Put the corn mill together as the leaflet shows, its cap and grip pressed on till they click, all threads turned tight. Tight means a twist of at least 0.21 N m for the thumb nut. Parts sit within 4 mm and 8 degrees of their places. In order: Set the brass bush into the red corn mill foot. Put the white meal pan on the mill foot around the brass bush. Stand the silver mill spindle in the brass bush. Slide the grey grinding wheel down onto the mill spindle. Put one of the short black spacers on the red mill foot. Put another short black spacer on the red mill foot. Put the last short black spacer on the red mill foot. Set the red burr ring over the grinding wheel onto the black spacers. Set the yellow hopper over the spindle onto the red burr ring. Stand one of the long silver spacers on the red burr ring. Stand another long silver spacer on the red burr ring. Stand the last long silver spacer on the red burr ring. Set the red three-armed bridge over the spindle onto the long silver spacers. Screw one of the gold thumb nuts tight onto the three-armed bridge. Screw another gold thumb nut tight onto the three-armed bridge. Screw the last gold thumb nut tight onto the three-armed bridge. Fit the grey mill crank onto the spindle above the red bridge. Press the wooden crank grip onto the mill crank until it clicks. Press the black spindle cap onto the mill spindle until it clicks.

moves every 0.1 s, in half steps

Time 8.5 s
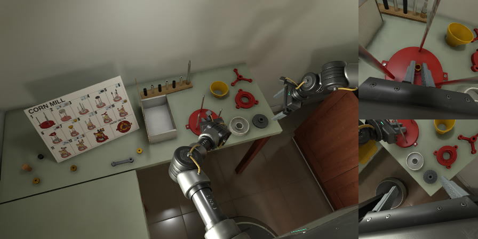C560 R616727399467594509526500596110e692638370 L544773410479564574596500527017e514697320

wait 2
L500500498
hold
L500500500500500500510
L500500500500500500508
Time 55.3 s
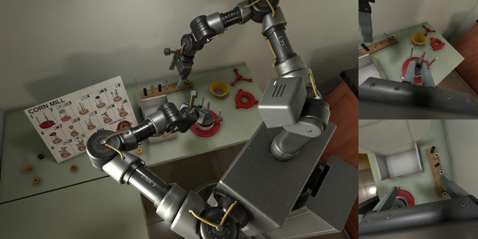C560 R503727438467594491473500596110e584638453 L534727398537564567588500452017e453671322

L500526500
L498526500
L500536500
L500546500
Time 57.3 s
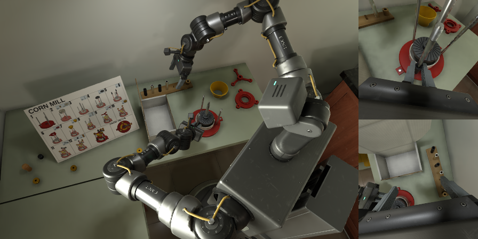C560 R503727438467594491473500596110e584638453 L534768399537564567588500452017e457709315

L500502500500500500510
R498504502500500500491 L500498498500500500506
R493526509 L494478487
R487550518500500500478 L484450474
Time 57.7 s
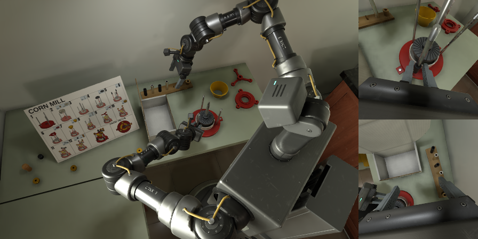C560 R503730439467594491473500596094e583639453 L533766397537564567588500452023e457708314

R478568530 L472430460e460438474
R471568535500500500480e473564510 L462422451e454424464
R464562544 L451420445
R461552552500500500475 L440420440
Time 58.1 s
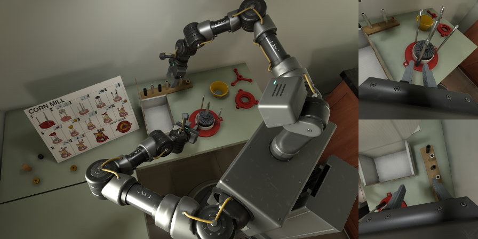C560 R497742447467594490473501596061e578650455 L525751388537564567588500452023e448695307

R458546557 L431428442
R458546555500500502483 L423434445
R465554548 L418438450
R471562537502500502495 L414438454
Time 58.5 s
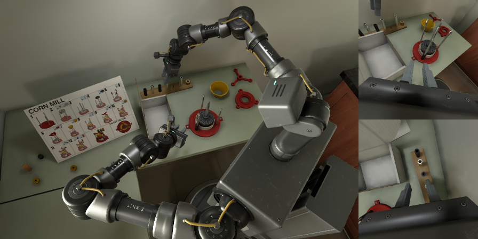C560 R490751456467594490473501596037e570659453 L512740379537564568588500452023e440682291

R480562527 L413440460e478434404
R487556518 L408444467
R494536511500500500500 L401446476
L397448485
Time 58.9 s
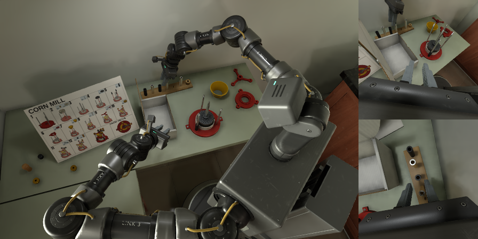C560 R487761460467594491473500596032e565667451 L495729372537564567588500452023e437671273

L390452496
L387456505
L385460515
L388460521e501472496
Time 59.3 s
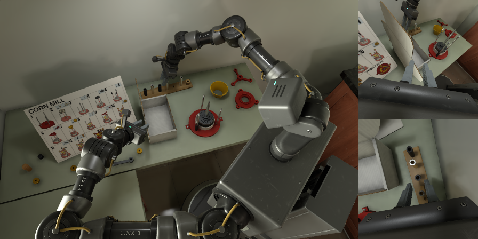C560 R487761460467594491473500596032e565667451 L471719373537564567587500451023e437666264

L400464521e503472510
L422468520e502474514
L446474514
L461478512
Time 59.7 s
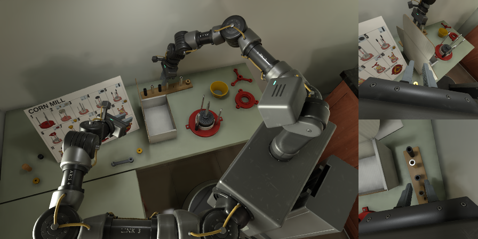C560 R487761460467594491473500596032e565667451 L456713377538564567587500451023e438661266

L479488505
hold
hold
L500500500
hold
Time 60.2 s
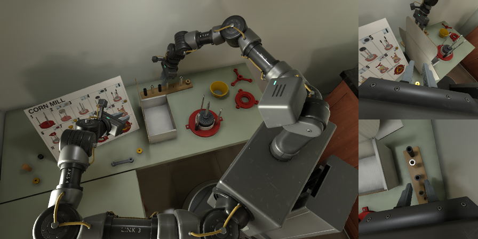C560 R487761460467594491473500596032e565667451 L454712377537564567587500452023e438660267

R498508498
R493524497
R489534496
R485534496
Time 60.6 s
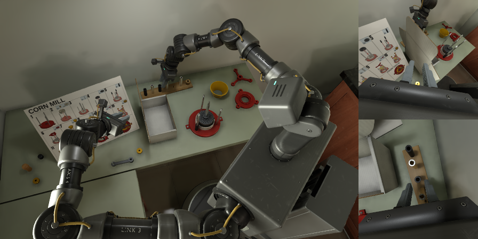C560 R486765460467594490473500596032e563670450 L454712377537564567588500452023e438660267

R485526496
R490524498
R493518497
hold
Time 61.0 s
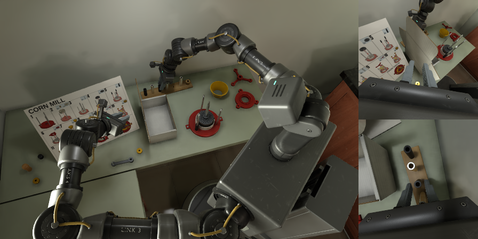C560 R484770459467594490473500596032e560674448 L454712377537564567588500452023e438660267

R500504500
hold
R500500500500500500476
hold
hold
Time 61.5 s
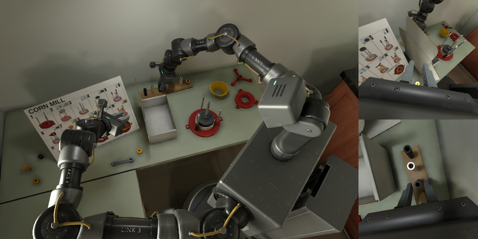C560 R484770459467594490473500596022e560674448 L454712377537564567588500452023e438660267

hold
hold
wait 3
R500484500
R500466500
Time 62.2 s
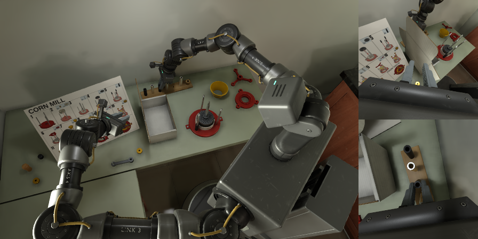C560 R484770459467594490473500596017e560674448 L454712377537564567588500452023e438660267

R500446500
R504438497500498500500
R515432492500492500500
R528432484500486500500
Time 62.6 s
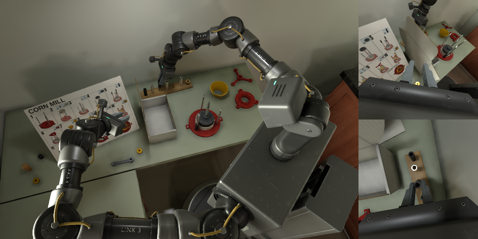C560 R484760459467594491472500596017e563666450 L454712377537564567588500452023e438660267

R541436476500478500500
R550442468500472500500
R563446460500466500500
R574448455500462498500
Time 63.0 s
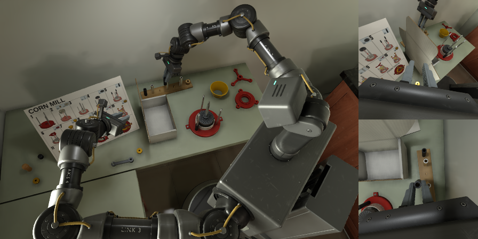C560 R493747453469594485456499590017e572655453 L454712377537564567587500452023e438660267

R582448451498456498500e570460522
R585450449498454498500e570470520
R587452448498454498500
R589456446500452498500
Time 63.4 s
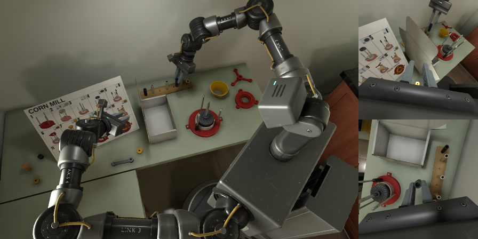C560 R509738443475594477432500573017e586648457 L454712377537564567587500452023e438661267

R591458444500450498500
R594462441500450498500
R595462443498450498500
R591464448498452498500
